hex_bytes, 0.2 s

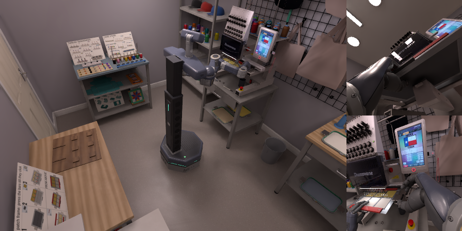R 643 833 1685, -8 50 86, 83 -45 34, 32, tips 15 23 124, 24 71 125, 6 70 125, -10 40 66, -22 39 60. L 559 969 1997, 85 -19 50, 17 98 8, 0, tips 15 -37 125, 21 -53 126, 4 -53 124, -13 -53 122, -27 -60 109. Base. Camera 1203, 0 65 76, 100 0 0

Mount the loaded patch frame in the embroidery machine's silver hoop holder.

7FE803802800800800A9C8008008008008008008008008008008008008008008007FC80E819800800800FFF800800800800800800800800800800800800800800800800800800
